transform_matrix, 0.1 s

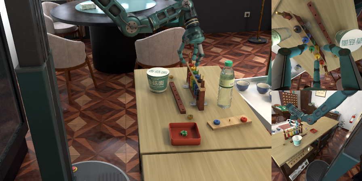R 575 19 985, -4 0 -100, -45 89 2, 57, tips 0 -38 153, 27 16 153, -35 20 153. Base. Camera 222 -1224 1492, 6 89 -46, 100 -9 -4
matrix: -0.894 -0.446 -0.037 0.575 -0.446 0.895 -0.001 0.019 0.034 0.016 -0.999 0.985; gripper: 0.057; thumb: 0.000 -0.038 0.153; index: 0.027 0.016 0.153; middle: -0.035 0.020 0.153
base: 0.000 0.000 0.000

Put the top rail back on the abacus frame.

matrix: -0.893 -0.450 -0.024 0.540 -0.450 0.893 -0.003 0.012 0.023 0.008 -1.000 0.950; gripper: 0.049; thumb: 0.000 -0.033 0.153; index: 0.028 0.016 0.153; middle: -0.029 0.017 0.152
